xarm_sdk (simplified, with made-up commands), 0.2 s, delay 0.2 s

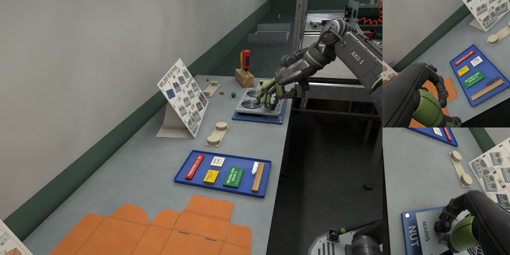R 496 -283 72, -2 0 -100, 67 74 -1, 19, tips 14 28 124, 24 63 125, 6 62 125, -9 41 58, -21 41 52. L 403 265 329, -1 -1 -100, -100 1 1, 61, tips 14 -6 125, 19 -31 88, 4 -132 119, -9 -33 68, -19 -34 62. Base. Camera 373 1095 690, 33 -82 -47, -94 -34 -7
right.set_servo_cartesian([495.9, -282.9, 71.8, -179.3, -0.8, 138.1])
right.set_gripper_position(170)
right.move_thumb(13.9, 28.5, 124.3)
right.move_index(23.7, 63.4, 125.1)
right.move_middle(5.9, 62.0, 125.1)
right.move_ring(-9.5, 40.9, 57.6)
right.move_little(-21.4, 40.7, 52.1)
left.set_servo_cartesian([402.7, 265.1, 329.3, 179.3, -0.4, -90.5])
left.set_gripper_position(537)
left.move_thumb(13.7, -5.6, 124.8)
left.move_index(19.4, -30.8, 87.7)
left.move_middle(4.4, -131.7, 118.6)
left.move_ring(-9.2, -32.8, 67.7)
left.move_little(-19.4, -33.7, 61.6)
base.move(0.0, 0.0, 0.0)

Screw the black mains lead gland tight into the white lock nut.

right.set_servo_cartesian([495.6, -281.7, 71.4, -179.2, -0.9, 106.5])
right.set_gripper_position(41)
right.move_thumb(16.7, 45.2, 119.4)
right.move_index(22.5, 56.0, 122.9)
right.move_middle(6.3, 54.3, 122.1)
right.move_ring(-10.5, 41.9, 56.6)
right.move_little(-21.4, 41.7, 51.0)
left.set_servo_cartesian([403.4, 265.0, 329.2, 179.3, -0.4, -90.5])
left.set_gripper_position(539)
left.move_thumb(13.8, -5.3, 124.8)
left.move_index(19.4, -30.8, 87.6)
left.move_ring(-9.7, -32.6, 67.1)
left.move_little(-18.4, -33.8, 62.1)
base.move(-0.1, 0.1, 0.0)
